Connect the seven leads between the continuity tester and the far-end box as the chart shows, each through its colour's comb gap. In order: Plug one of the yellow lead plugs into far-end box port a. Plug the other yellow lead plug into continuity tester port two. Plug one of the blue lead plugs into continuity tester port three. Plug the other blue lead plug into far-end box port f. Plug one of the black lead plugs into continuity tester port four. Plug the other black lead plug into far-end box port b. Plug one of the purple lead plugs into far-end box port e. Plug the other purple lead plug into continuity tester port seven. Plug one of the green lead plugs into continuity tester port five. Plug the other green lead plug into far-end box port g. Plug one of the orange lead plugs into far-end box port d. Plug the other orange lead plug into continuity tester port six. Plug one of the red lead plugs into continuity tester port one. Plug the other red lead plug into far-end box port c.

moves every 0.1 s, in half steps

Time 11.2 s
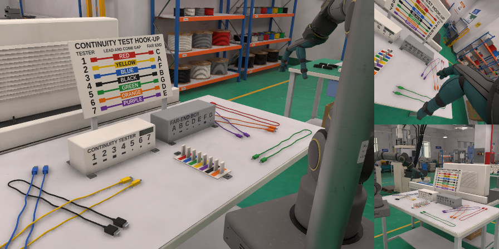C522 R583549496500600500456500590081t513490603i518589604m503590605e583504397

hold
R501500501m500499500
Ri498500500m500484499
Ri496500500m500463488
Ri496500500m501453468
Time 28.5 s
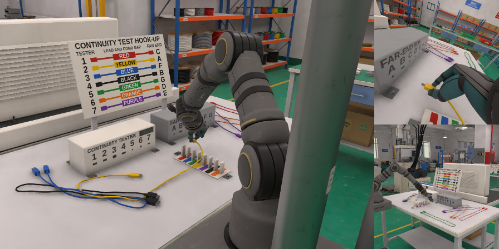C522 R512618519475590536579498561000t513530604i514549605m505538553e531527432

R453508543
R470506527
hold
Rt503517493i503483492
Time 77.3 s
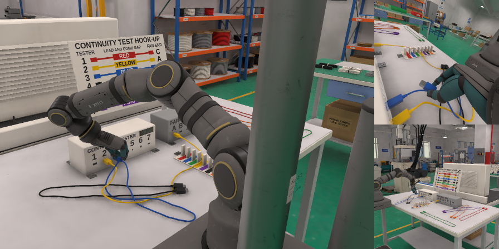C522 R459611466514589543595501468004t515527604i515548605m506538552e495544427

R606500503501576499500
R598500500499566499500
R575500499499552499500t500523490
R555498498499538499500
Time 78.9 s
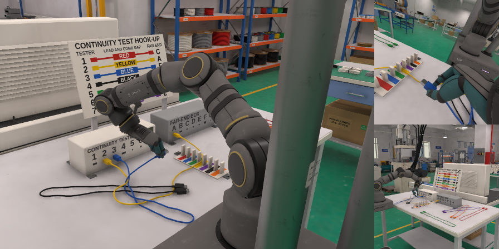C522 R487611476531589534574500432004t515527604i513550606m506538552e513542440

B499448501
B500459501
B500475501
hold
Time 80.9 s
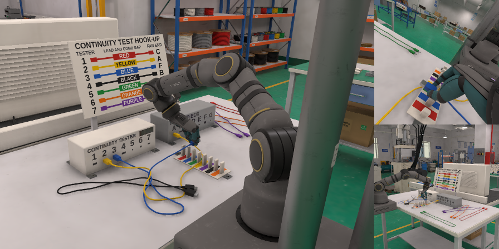C522 R512613503523594525573500432004t514527604i513549606m506538552e533544457

R547552549496496504500t500513496i502487495
R539556543500490503500t500511497i502489496
R542542546500478503500t500510497
R551522556501462501500
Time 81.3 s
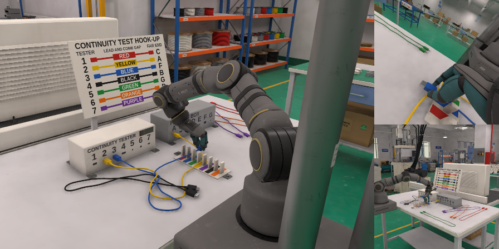C522 R519621510520595525577500437005t513527604i514549606m506538552e536549459

R562504574500446500500t501512496
R567492588500432500500t501511497i501489496
R571488601500424500500t501512497i502487496
R570484606501418499500t501514495i502485494
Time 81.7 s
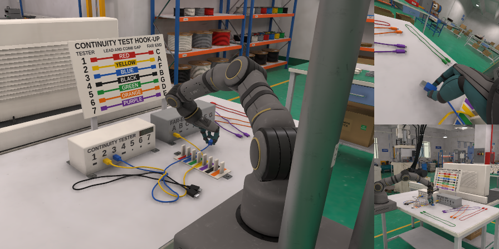C522 R529621524510595530594500467005t513527604i514549606m506538552e541546460

R572484611501416499500t502517494i503483493
R570484612501414499500t502519493i503481492
R570484612501414501500t502521492i504480491
R570484612501416501500t502523491i503477489
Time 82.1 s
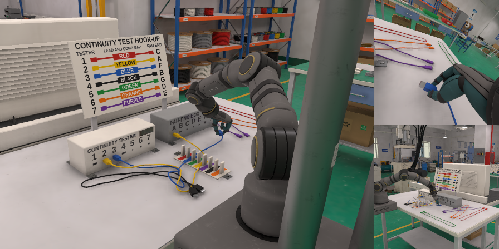C522 R538619539498595532600500506004t512527604i516549606m506538552e550543459

R569482611501418501500t503523491
R565484606503420500500i504478489
R553486593503428500500
R535490574503438500500
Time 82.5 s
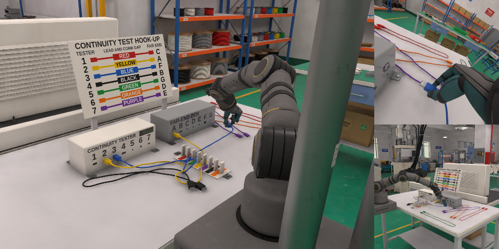C522 R548617556485595528588500547004t513527604i513548605m506538552e559545460

R502498544503448500500
R468506518501456501500
R442512499501460501500
R430516488501464501500t502518494i503485494
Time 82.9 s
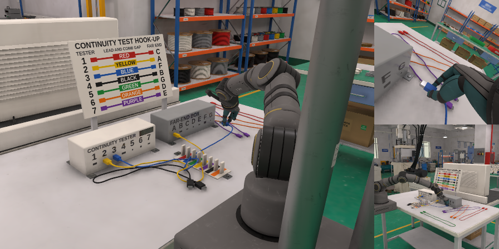C522 R544617560477595523571500571004t513527605i513548605m506538552e562547460

R434514487501470501500t502512497i502491497
R447510489501476501500
R466506493
Rt501511496i501489496
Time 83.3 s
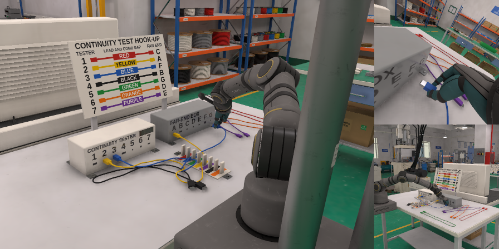C522 R537619559474595520562500578005t513527605i514549606m506538552e562546460

hold
hold
hold
hold
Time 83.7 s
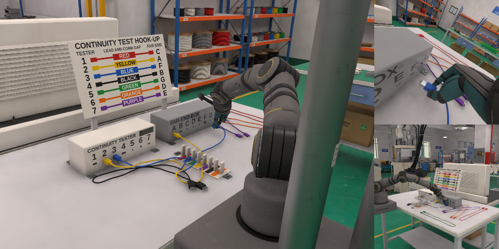C522 R536619559474594520561500579005t513526604i514549606m506538552e562546460

R491498508497506500500
R481498518496512498500
R472498526493518498500
R470500527493520498500
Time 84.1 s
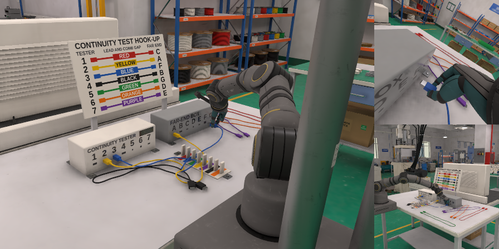C522 R534619561476595519566501575005t513526604i514549606m506538552e559549461

R475500520
R481502515497508500500
R487500509
R490500509
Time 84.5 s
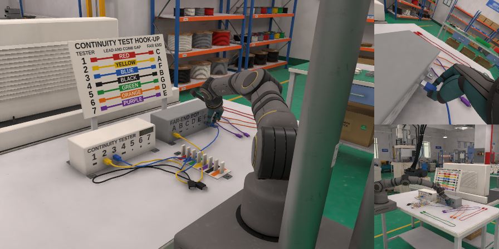C522 R531619563477595519570503572005t513526604i514549606m506538552e553555463

hold
hold
hold
Rt502514496i501487495
Rt503516495i502485494
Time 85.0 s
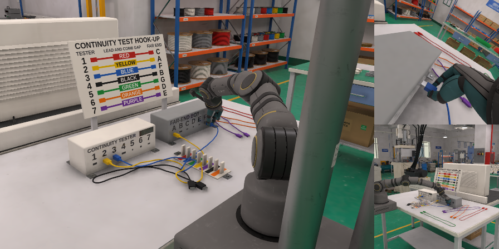C522 R530619564477595519570503572004t513527604i513549605m506538552e552556464

Rt503518494i503483493
R497500503t504524490i505477489
R494500505t504528488i505474486
R488500508
R487500509500502500500t505527488
